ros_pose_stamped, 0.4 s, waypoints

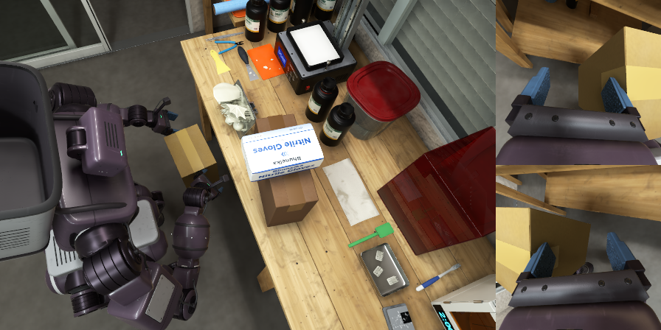R 493 35 688, 45 50 -74, 38 -86 -35, 87. L 434 331 694, 75 -11 -65, -4 -99 13, 87. Camera 415 -428 1898, 18 36 -91, 93 -36 5
right_pose: {position: {x: 0.4934, y: 0.0350, z: 0.6884}, orientation: {x: -0.923, y: -0.135, z: -0.276, w: 0.231}}
right_gripper: {position: 0.0869}
left_pose: {position: {x: 0.4338, y: 0.3311, z: 0.6942}, orientation: {x: 0.908, y: 0.012, z: 0.414, w: 0.069}}
left_gripper: {position: 0.0872}

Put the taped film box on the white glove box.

right_pose: {position: {x: 0.4854, y: 0.0506, z: 0.7300}, orientation: {x: -0.920, y: -0.145, z: -0.272, w: 0.243}}
right_gripper: {position: 0.0935}
left_pose: {position: {x: 0.4377, y: 0.3167, z: 0.7366}, orientation: {x: 0.905, y: 0.019, z: 0.418, w: 0.079}}
left_gripper: {position: 0.0940}
